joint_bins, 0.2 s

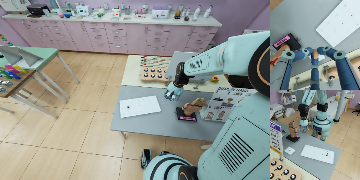R joints 0 13 118 0 41 -29, 399 -1 217, 0 0 -100, 88 47 0, 12, tips 0 -15 146, 13 7 146, -11 6 146. Torso joints 282. Base. Camera 45 216 763, 59 5 -81, 9 -100 0

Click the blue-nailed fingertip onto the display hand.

147 117 124 131 142 157 0 128 128 128 128 128 128 128 128 128 128 128 128 128
